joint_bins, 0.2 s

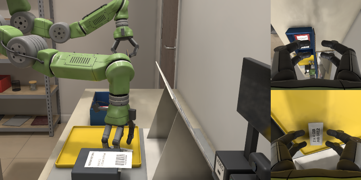R joints 19 15 40 35 35 -110 -51, 562 -362 35, 0 0 -100, 38 92 0, 54, tips 19 -35 135, 18 35 134, -18 35 134, -18 -35 134. L joints 2 8 55 58 77 -149 -115, 585 152 228, 13 -26 -96, 99 0 13, 26, tips 19 21 130, 18 -21 131, -18 -21 130, -18 21 131. Torso joints 768. Base. Camera 582 -1134 456, 4 96 -29, 100 -3 1

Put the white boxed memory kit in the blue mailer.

128 132 119 126 123 139 123 108 128 128 128 128 128 128 128 128 128 128 128 128 128 128 128 128 128 128 128 52 128 128 128 128 128 128 128 128 128 128 128 128 128 128 128 128
